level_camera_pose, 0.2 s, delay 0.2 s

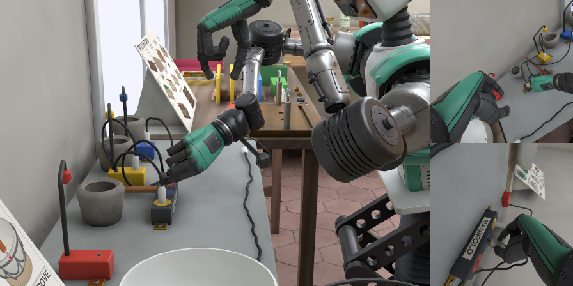R -100 423 1097, -84 53 14, -16 0 -99, 3, tips 15 33 124, 16 58 126, 6 44 65, -10 42 58, -22 41 52. L 11 184 981, 0 100 1, 99 0 -12, 16, tips 15 -26 124, 15 -68 125, 6 -44 74, -9 -40 66, -21 -39 59. Base. Camera 1343, 0 30 95, 100 1 0
R475606524416553514484500401003t500500500i500500500m500500500r500500500l500500500 L503546495500600501599500488016t500500500i500500500m500500500r500500500l500500500 B500500500

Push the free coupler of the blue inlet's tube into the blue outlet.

R475607524416553514484500401000t505526490i505475489m500501498r500500499l501500499 L503546495500600501599500488015
